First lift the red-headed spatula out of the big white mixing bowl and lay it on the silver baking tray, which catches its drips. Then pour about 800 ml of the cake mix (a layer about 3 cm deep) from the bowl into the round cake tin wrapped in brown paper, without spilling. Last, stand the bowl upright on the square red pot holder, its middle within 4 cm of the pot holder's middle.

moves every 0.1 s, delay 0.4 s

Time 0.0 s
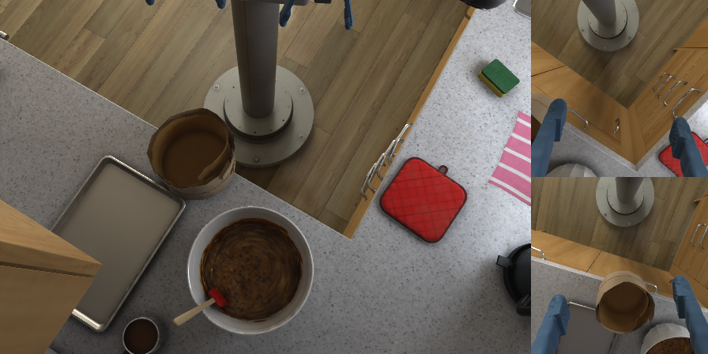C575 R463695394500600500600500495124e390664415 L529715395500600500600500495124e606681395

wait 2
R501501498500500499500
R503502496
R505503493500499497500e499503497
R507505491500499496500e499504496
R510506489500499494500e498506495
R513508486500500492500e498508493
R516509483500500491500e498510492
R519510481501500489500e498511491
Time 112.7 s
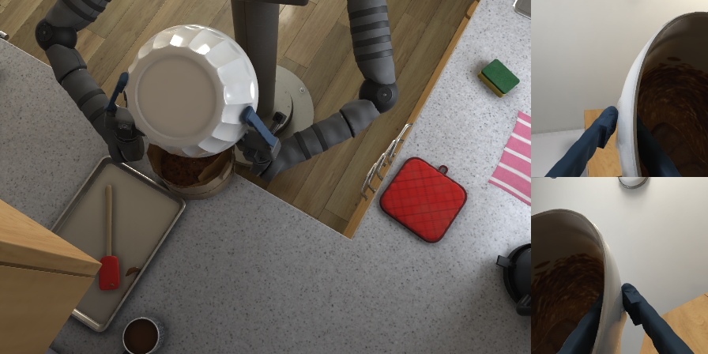C575 R430720365527407526404475512005e368760416 L490720347479403515411525537006e574766378

hold
hold
R502495500498499502500 L497493502
R502495499
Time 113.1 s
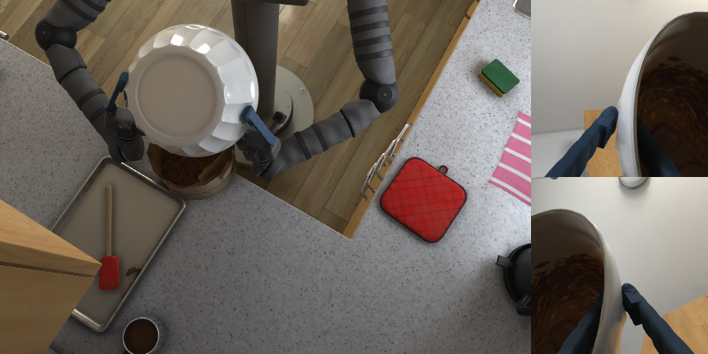C575 R430720365527407526404475512005e368760416 L490720347479404515411526537006e574766378

R502494499499499502500 L497493501501503499500
R502494498500499501500 L497493501502503499500
R502493498501499501500 L497492500503504499500
R501493497501499501500 L496492500503504499500
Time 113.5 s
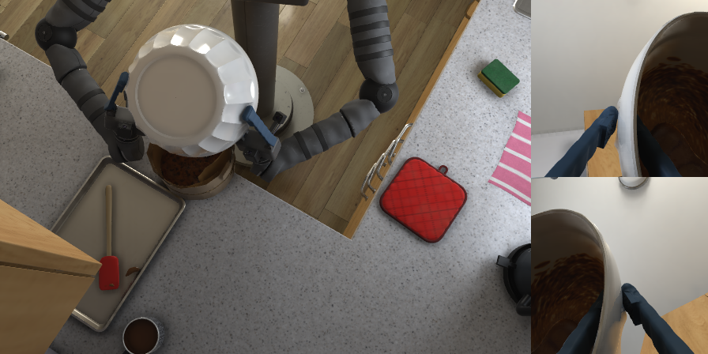C575 R430720365527407526404475512005e368760416 L490720347479403515411526537006e574766378

R501493498501499501500 L496492500503504499500
R501493498 L496492500502503499500
R502493498500499501500 L496492500502503499500
R502493497500499501500 L496492499503503499500
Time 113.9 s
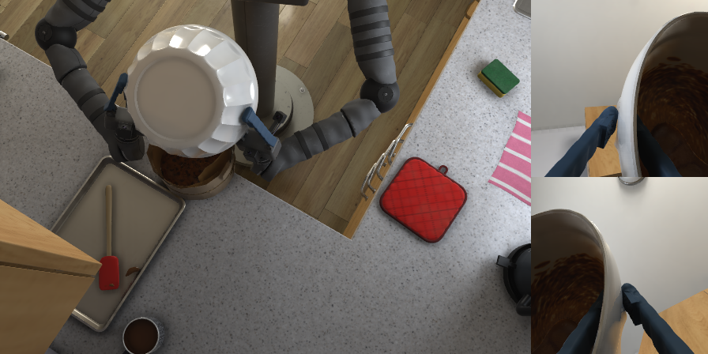C575 R430720364526406524404476511005e368760416 L490720346478403512411525538006e575766378

R502493498501499501500 L497492500
R501493498501499501500 L496492500503504499500
R501494497501499501500 L496492500503503499500
R502494497e501496496 L496492500503503499500
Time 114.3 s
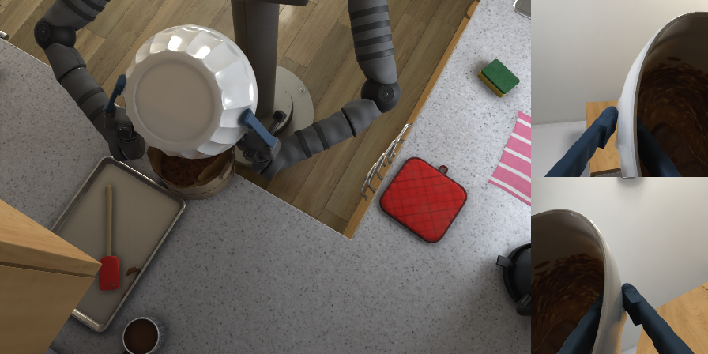C575 R429719363525406521403476511005e367759416 L489719344477403509411525538006e575766378

R502493498500499501500e501495496 L497491500
R502493498500499501500e500495497 L497491500502504499500
R502493498500499501500e500495497 L496492500503504499500
R502493498500499501500e500496498 L497492501
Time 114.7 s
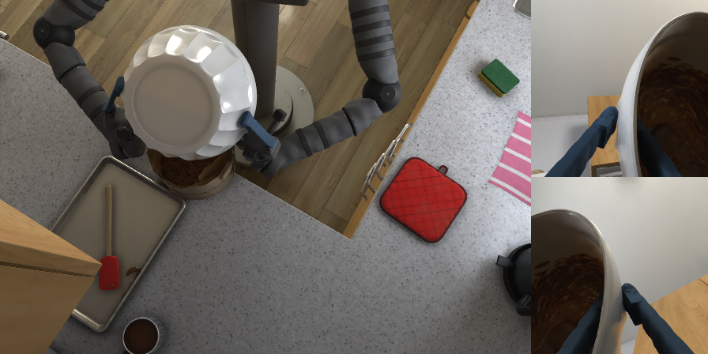C575 R429719361524404517403477510005e367759417 L489719343476403505411524539006e576766379

R502493498500499501500e500496498 L497492500503503499500
R501493497501499501500e500496498 L496492499e500495497
R501493498e499496498 L496492500503504499500e500495497
R501493498500499501500e499496498 L496493500503504500500e500495498
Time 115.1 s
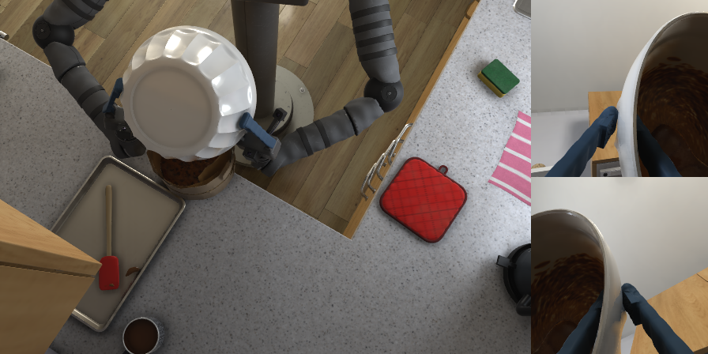C575 R428718360523404514403478509005e366759417 L489718342475403502412524540006e577765379

R501493498500499501500e500496498 L496492501503503500500e500496498
R502493498500499501500e500496498 L496492500e500496498
R501494498500499501500e500496498 L496492500503504499500e501496498
R502494498500499501500e500496498 L496493500e501496498
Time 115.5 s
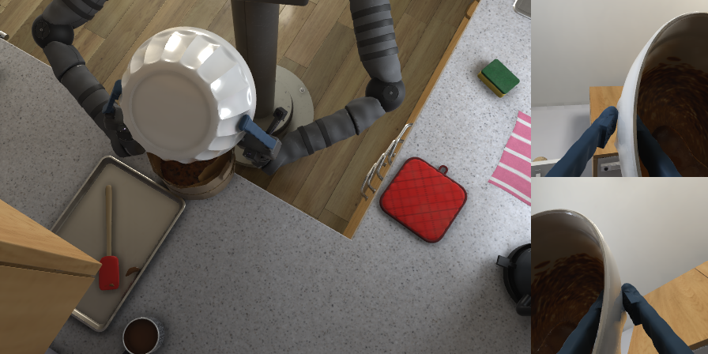C575 R428718359522403510403478508005e366759417 L488718340474403499412523541006e578765379

R502494498501499501500e500496498 L496493500503504499500e501496498
R502493497e500496498 L496492500503503499500e501496498
R501493498500498501500e500496498 L496492500e501496498
R502493498500499501500e500496497 L496492501502503500500e500496498
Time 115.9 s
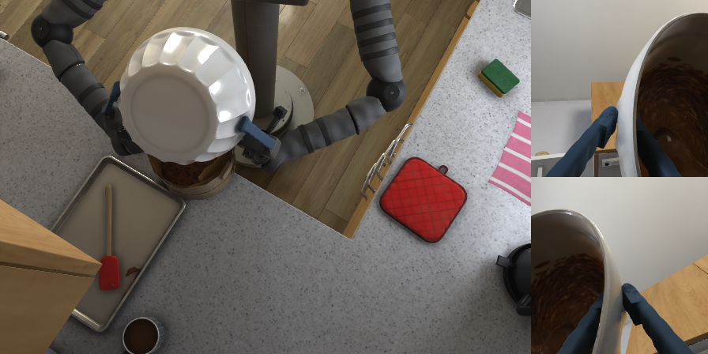C575 R428717357521403507402479508005e366758417 L488717339474404495412522542006e579764378

R502494499e500496497 L497493500502504500500e500496498
Re501497497 L497493502e499496498
Le499497498
R503495502 L498493505499503501500
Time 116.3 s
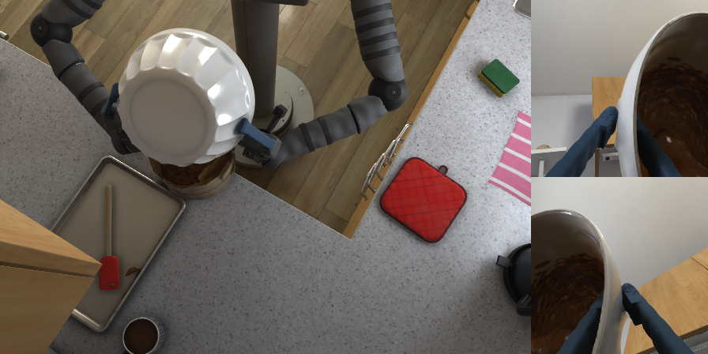C575 R427717356520402504402480507005e365758418 L487717338472404492412522542006e580764379

R503495504496499503500 L498493506498503501500
R504495505495499503500 L499494507497503501500
R504495505494499503500 L499494507497504501500
R504496505 L499494507497503501500
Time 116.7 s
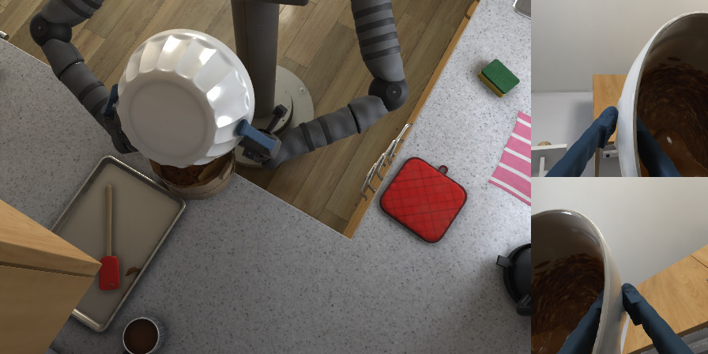C575 R427717356520402502402480507005e365758418 L487717337472404491412521543006e580764379

R503496505495499503500 L498494507497503501500
R503496505495499503500 L498494507497503501500
R504496504495499503500 L498494507497503501500
R504496504495499503500 L499494507497503501500
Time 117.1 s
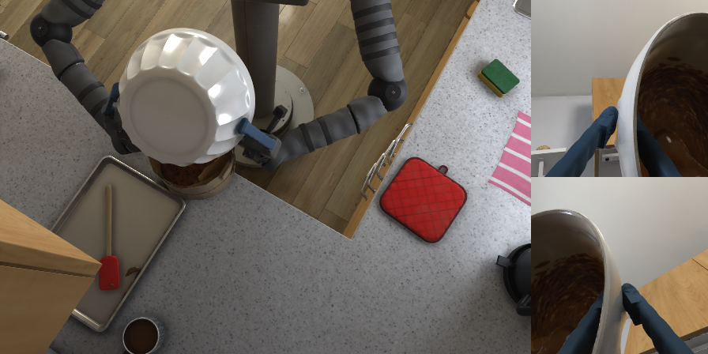C575 R428717357521402505402479507005e365758418 L488717338473404493412522542006e579764379

R504496505495499503500 L499494507497503501500
R503496505495499503500 L498494507497504501500
R503497505495499503500 L498494507497504501500
R503497504495499503500 L498495507497503501500
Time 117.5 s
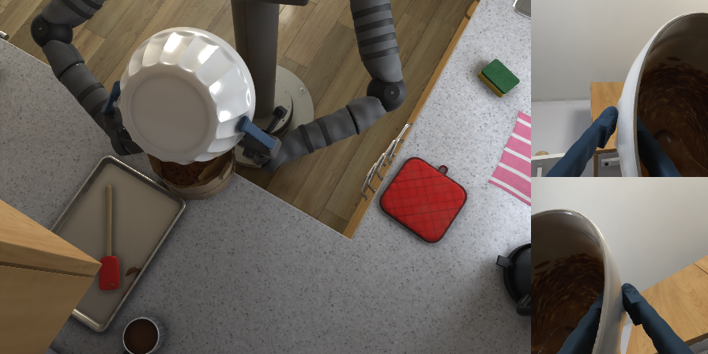C575 R428717358522403508403479508005e365758418 L488718340474404496412523542006e579764379

R504497505495499503500 L499495507497503501500
R504496505495499503500 L499494507497503501500
R504496505495499503500 L498494507497504501500
R503496504495499503500 L498494507497503501500
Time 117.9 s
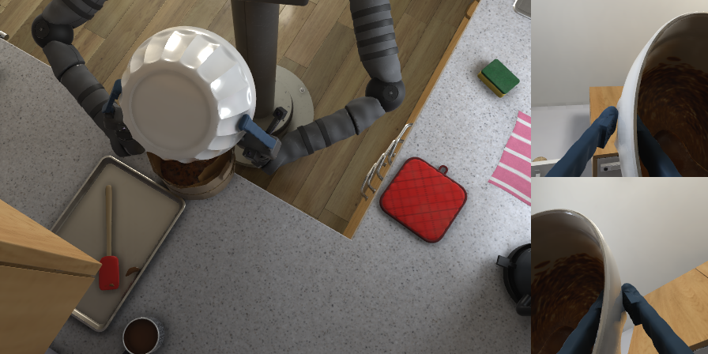C575 R428718359523403511403478509005e366759417 L488718341474403500412523541006e578765379

R503497504495499503500 L498495507497503501500
R504497505495499503500 L498495507497503501500
R504497505495499503500 L499495507497504501500
R504497505495499503500 L499495507497504501500
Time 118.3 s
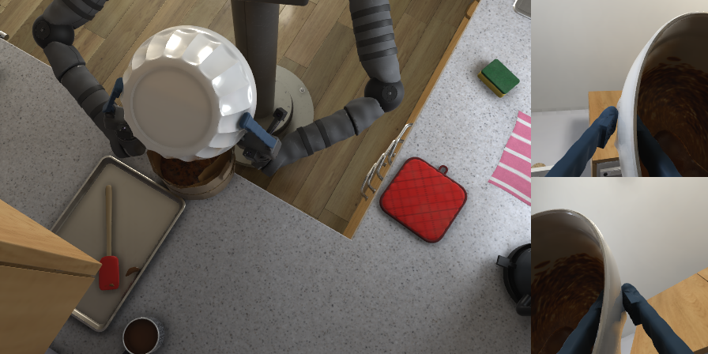C575 R429718360524404514403478509005e366759417 L489718342475403503412524540006e577765379

R504497505495499503500 L499495507497503500500
R504497505495499503500 L498495507497503500500
R503497505495499503500 L498495507497503500500
R503497505495499503500e502497495 L498495507497503501500
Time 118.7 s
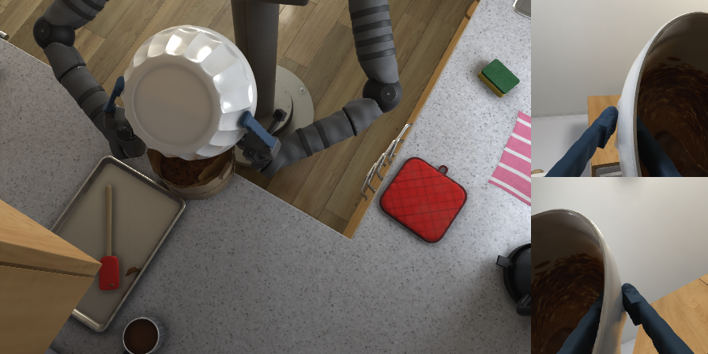C575 R429718361525405517403477510005e367759417 L489719343476403506411524539006e576766379

R504497505495499503500e503497495 L498495507497503501500
R504497505495499503500e503497495 L499495507497503501500
R504497504495499503500e503497495 L499495507497503501500
R504497504495499503500e502497495 L498495507497503500500
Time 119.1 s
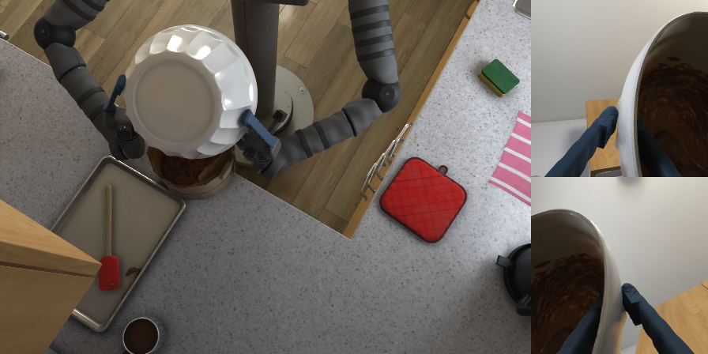C575 R429719363526405520403476511005e367759416 L489719344477403509411525539006e576766379

R503497505495499503500e502497495 L498495507497503500500
R503497505495499503500e502496496 L498495507497504500500
R503498505495499503500e502497496 L498496507497504501500
R504498505495499503500e502497495 L499496507497503501500
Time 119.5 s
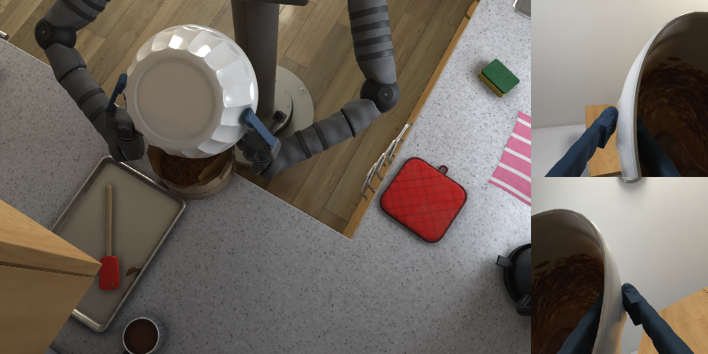C575 R430719364526406524404476511005e367760416 L490720346478403512411525538006e575766379

Re502497496 L499496507
R504497504496499503500 L498496507498503500500
R503497504496499503500 L498495506498503500500
L498495506
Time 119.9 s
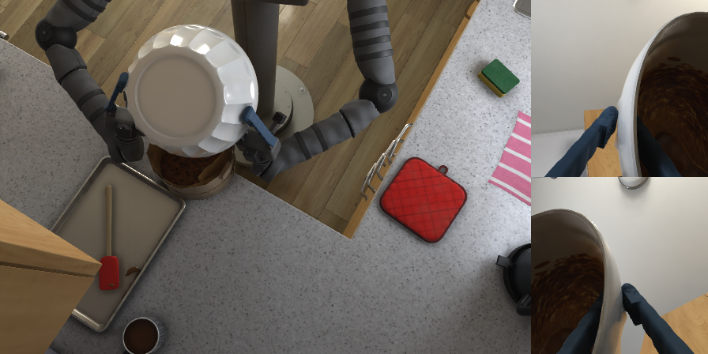C575 R430720365527408527404475512005e368760415 L490720347479403516411525537006e574767378

R503496503
R503496502497499502500 L498495504499503500500
hold
hold
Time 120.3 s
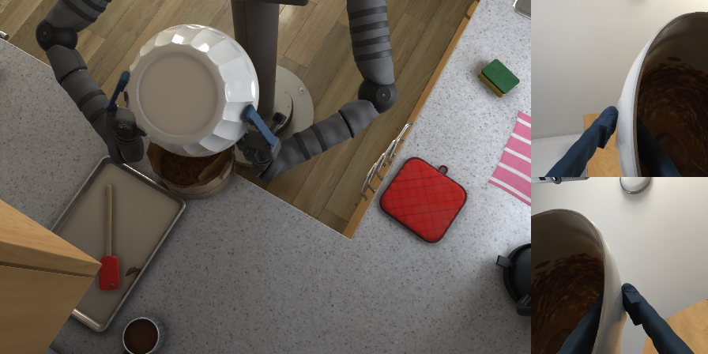C575 R430721366528408529404475513005e368760415 L490721348480404518410526536006e574767379

hold
hold
hold
L497494503500503499500
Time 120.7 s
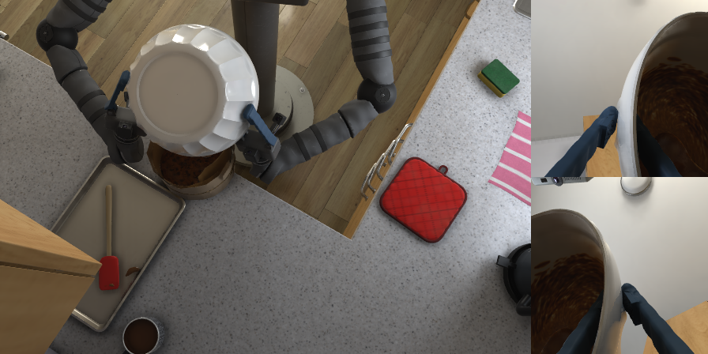C575 R430721366528409530404475513005e368760415 L490721348480404519410526536006e573767379

R502495501498499502500
R502494500499499502500 L497493502501503499500
R502494499500499502500 L497493502
R502493499 L497492501502503499500
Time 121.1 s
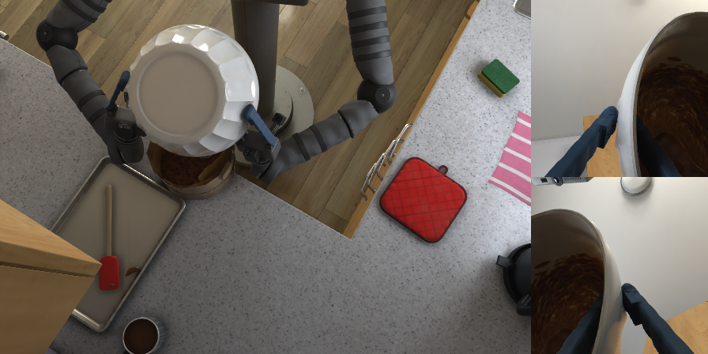C575 R430721366528409530404475513005e368760415 L490721348480404519410526536006e573767379

R502493498500499501500 L497492500502503499500
R502493497501499501500 L496492499503503499500e501494497
R501493497501499501500 L496492499503504498500e501495497
R501493498501499501500 L496492500503504498500e502495498
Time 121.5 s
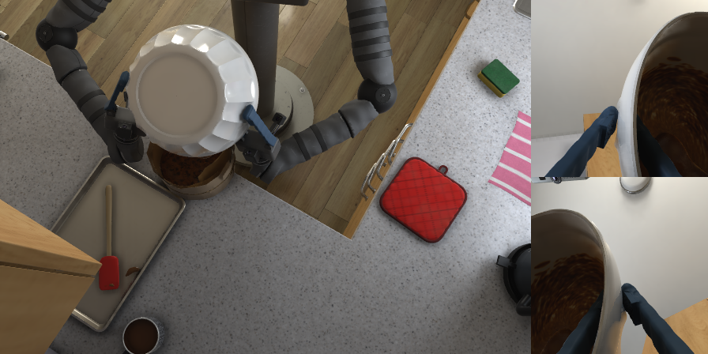C575 R430721366528408529404475513005e368760415 L490721348480404517410526536006e574767379

R501493498501499501500 L496492500503503498500e502496498
R502493497501499501500 L497492500503503499500e501496498
R502493497 L496492500e500496498
R501493498500499501500 L496492500502504499500e500496498
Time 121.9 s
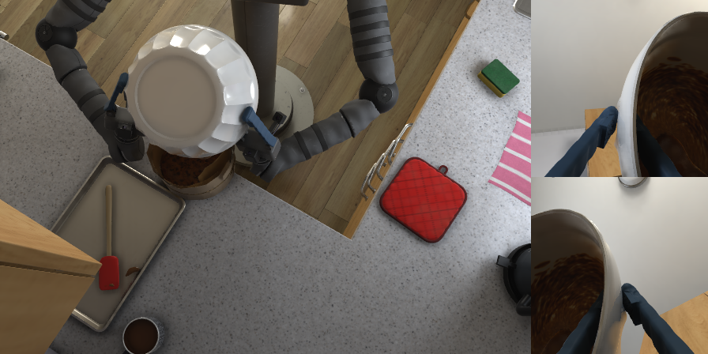C575 R430720364527407525404476512005e368760416 L490720346479403514411525537006e574766378

R501494498500499501500 L496492500503503499500e500495498
R502494498501499501500 L496492500503503499500e501495498
R502494497501499501500 L497492500503503499500e501495498
R502493497501499501500 L497492500503504499500e501496498
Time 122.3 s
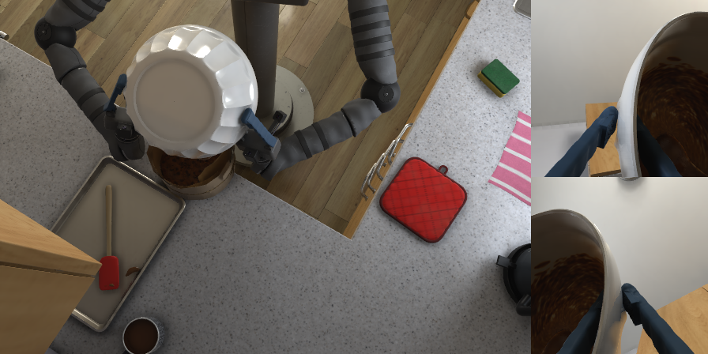C575 R429719363526406522404476511005e367760416 L489719345478403511411525538006e575766378

R501493497 L496492500e501496498
R501493497501499501500 L496492500503504499500e500496498
R501493498 L496492500e501496498
R502494498501499501500 L496493500503504499500e502496498
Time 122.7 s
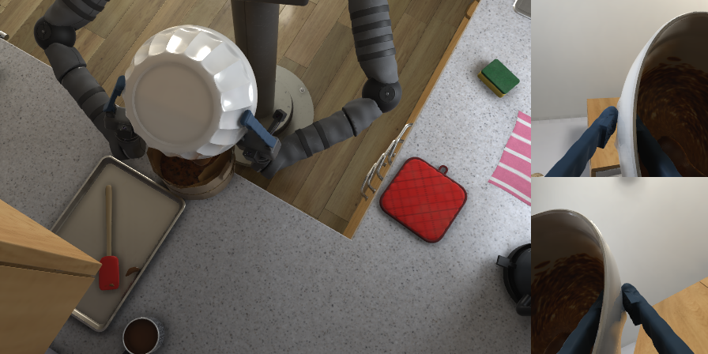C575 R429719362525405518403477510005e367759416 L489719343477403507411524539006e576766378

R502494498501499501500 L497493500503503499500e501496498
R502494497501499501500 L496493499503503499500e501496498
R502494497501499501500 L496492500503503499500e501496498
R501493498500499501500 L496492500e501496498
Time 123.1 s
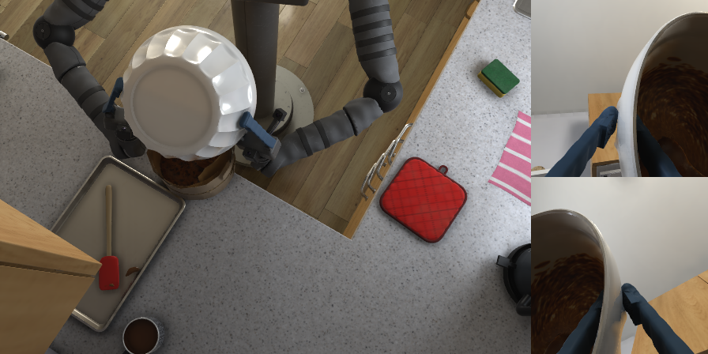C575 R429718361524404515403478509005e367759417 L489718342476403504411524540006e577765378

R501493498501499501500 L496493500503503499500e501496498
R502494498 L496493500e501496498
R502494497501499501500 L496493500503503499500e501496498
R502494497500499501500 L497492500503504499500e501496498
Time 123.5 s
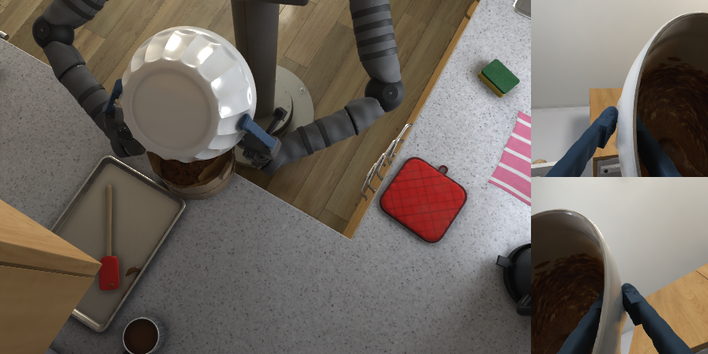C575 R428718359523403511403478509005e366759417 L488718341475403500412523541006e578765378

R502494497501499501500 L496493500503504499500e501496498
R501494498501499501500 L496493500503504500500e500496498
R501494498 L496493500503503500500e500496498
R501494498500499501500 L496492500503503500500e500496498
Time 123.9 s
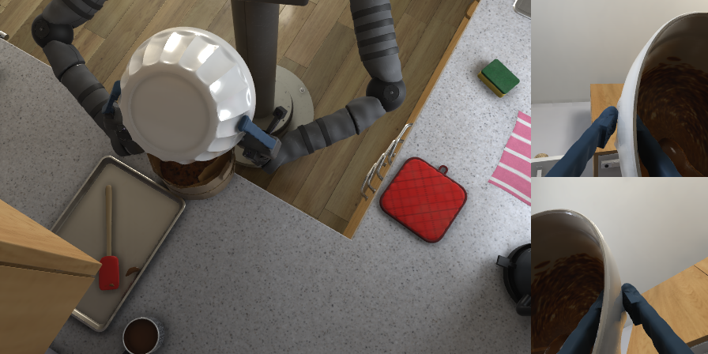C575 R428717358522403508403479508005e366759417 L488717340474404497412523541006e578764379

R502494498500499501500 L497492500e500496498
R502494498 L497493500502504500500e500496498
Le500497498
R503495501
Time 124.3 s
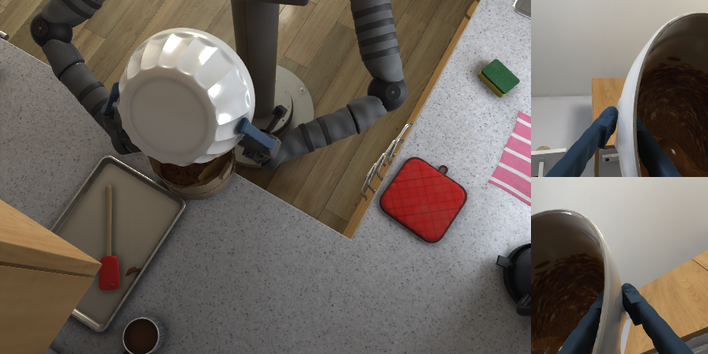C575 R427717357521402504402479507005e365758418 L488717338473404493412522542006e579764379

R503495503497499502500 L498493505499503500500
R504495504496499502500 L498494506498503501500
R504496505495498503500 L498494507497503501500
R504496505495499503500 L498494507497503501500
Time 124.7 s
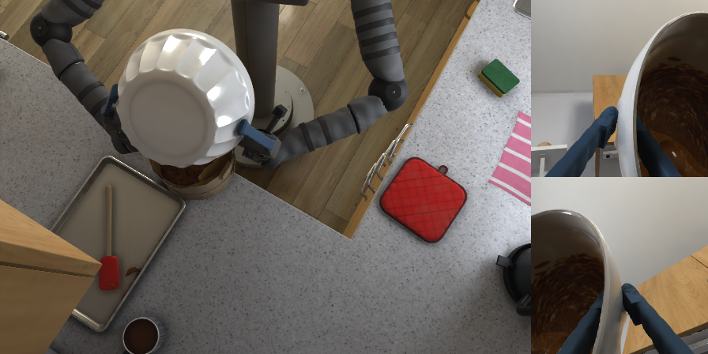C575 R427717356520402502402480507005e365758418 L487717337472404491412521543006e580764378

R504496505495499503500 L498494507497503501500
R504496505495499502500e503497494 L499494507497503501500
R504497505494498503500e503497494 L499495507497503501500
R504497505e503497494 L499495507496503501500
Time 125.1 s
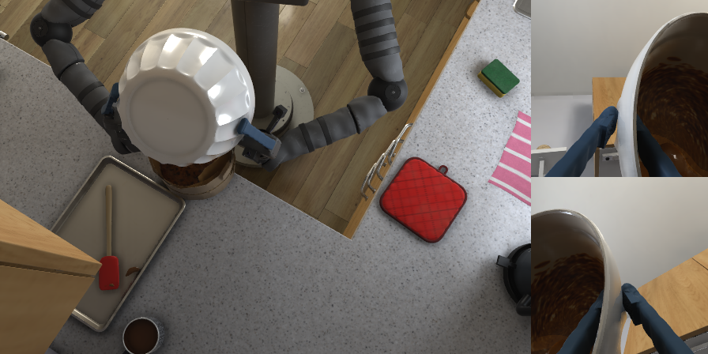C575 R427717357521402504402479507005e365758418 L488717338473404493412522542006e579764379

R504496505495499503500e502498495 L498494508
R504496505495499503500e502498496 L498494507497504501500
R503496505495499503500e502498496 L498495507497504501500
R504497505494499503500e502498495 L498495507497504501500
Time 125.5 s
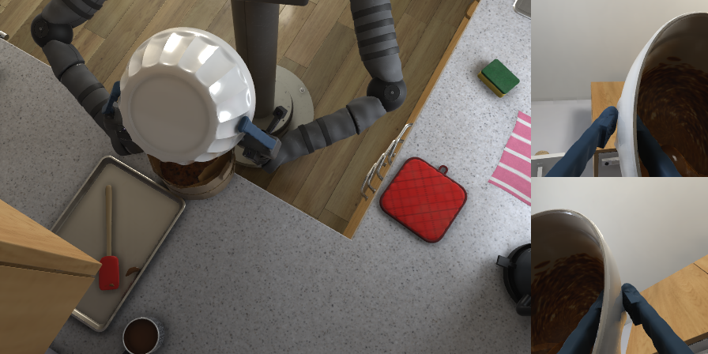C575 R428717358522403508403479508005e365758418 L488717339474404496412523541006e579764378

R503497505e502497495 L498495508497503501500
R504497505495499503500e502497495 L499495508497503501500
R504496505495499503500e502497495 L499495508497503501500
R504496505495499503500e502498495 L498495507497503501500
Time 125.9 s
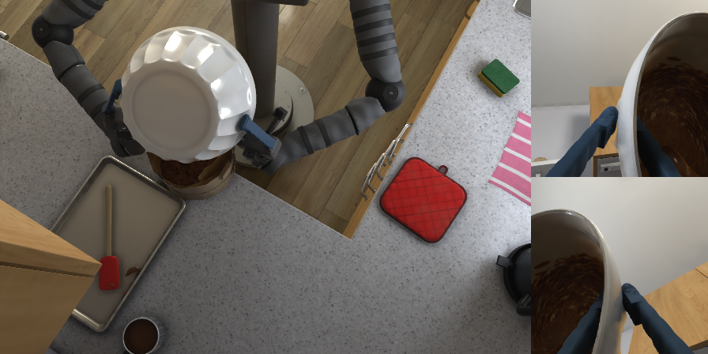C575 R428718359523403511403478509005e366759417 L488718341474403500412523541006e578764378

R503497505495499503500e502498496 L498495507497504501500
R503497505495499503500e502498496 L498495507497504501500
R504497505495499503500e502497495 L499495508497503501500
R504497505495499503500e502497495 L499495507497503501500
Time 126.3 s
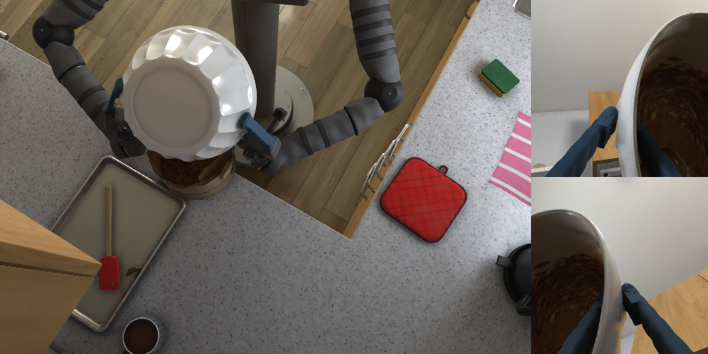C575 R429718360524404515403478509005e366759417 L489718342476403503411524540006e577765378

R504497505495499503500e502497495 L499496507496503500500
R504497505495499503500e502497496 L498496507
R504497506495499503500e502497496 L498496508496503500500
R504497506495499503500e502497496 L498495508497504501500
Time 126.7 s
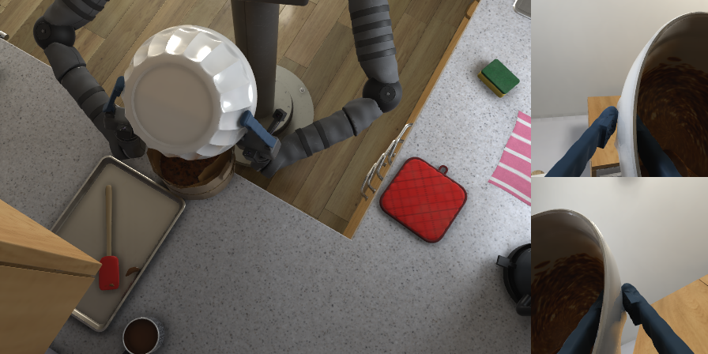C575 R429718362524405518403477510005e367759416 L489719343477403506411524539006e576765378

R503497505495499503500e502498496 L498495508497504501500
R503497505495499503500e503498495 L498495507497503501500
R504498505495499503500e503498495 L499496507497503501500
R504498505495499503500e502497495 L498496507497503500500
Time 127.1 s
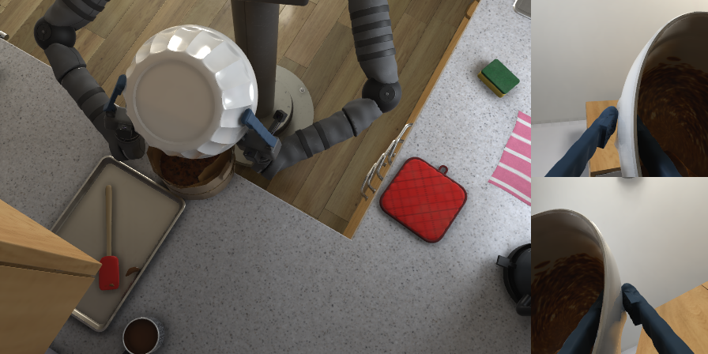C575 R429719363526406521403476511005e367759416 L490719345477403510411525538006e576766378

R504498505495499503500e502497495 L499496507497503500500
R504497505495499503500e502497495 L498496508497503500500
R504497505495499503500e502497496 L498496507497503501500
R503497505495499503500e502497496 L498496507497503501500
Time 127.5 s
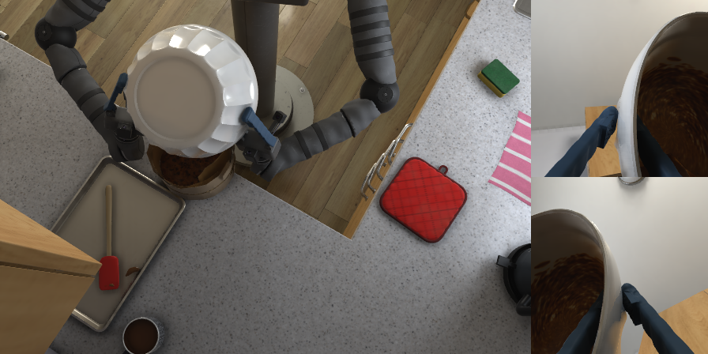C575 R430720364527407525404476512005e368760416 L490720346478403513411525538006e575766378

R503497504e502497496 L498495506497503500500
R503497504496499502500e502497496 L498495506
Re502497496
L498495504499503500500
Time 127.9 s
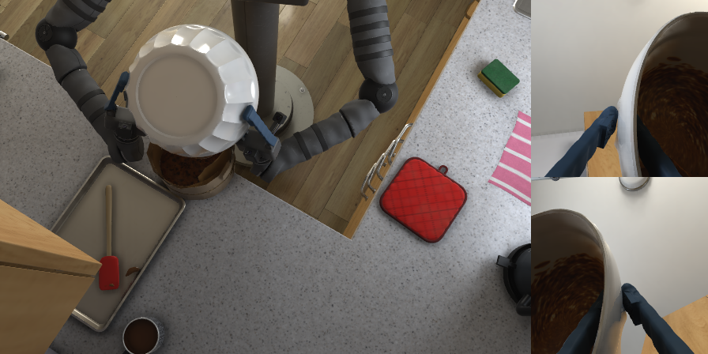C575 R430720365528408528404475513005e368760415 L490720347479404517410525537006e574766378

hold
hold
hold
hold
